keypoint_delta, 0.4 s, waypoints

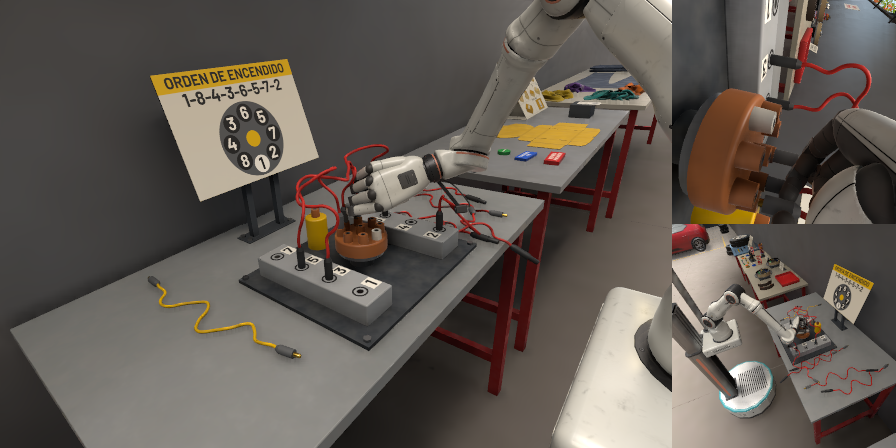R 14 378 891, -71 45 55, -64 -8 -76, 1, tips 23 50 153, 26 80 156, 9 64 89, -14 60 79, -31 60 72. Base. Camera 1328, -3 43 90, 100 7 0

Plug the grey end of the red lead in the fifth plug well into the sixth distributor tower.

R499514499497501497503501503t505526485i506474484m500500500r500500500l501500500 B500500500
